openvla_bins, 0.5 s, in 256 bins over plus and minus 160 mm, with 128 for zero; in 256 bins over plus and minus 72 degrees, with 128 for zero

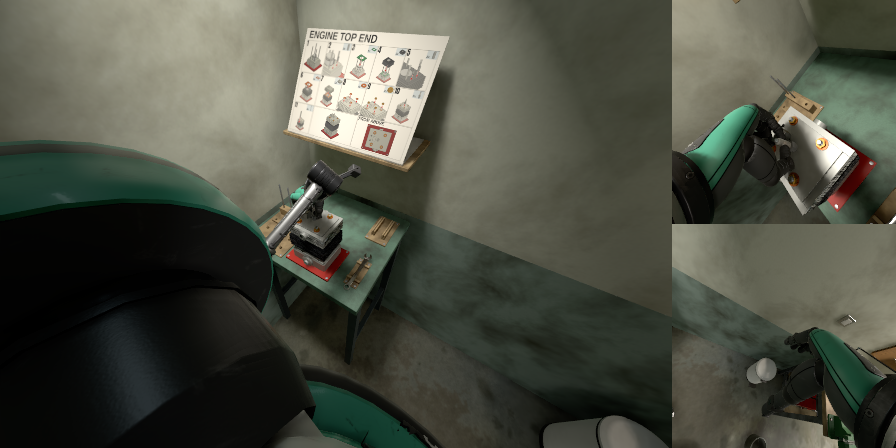R 579 178 29, 0 71 71, 68 -52 52, 96, tips 15 -12 123, 21 106 124, 4 106 125, -13 107 122, -28 104 102. L -72 -29 698, 0 71 71, 57 58 -58, 0, tips 18 -35 105, 19 -56 107, 6 -44 71, -10 -40 63, -21 -39 57. Base. Head 43 45. Camera 679, 0 -71 -71

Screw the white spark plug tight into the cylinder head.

128 128 128 128 128 128 255 128 128 128 128 128 128 128 128 128 128 128 128 128 128 128 128 126 130 128 185 185 0 128 128 128 128 129 128 128 128 124 128 128 125 128 128 126 128 128 128 128 128
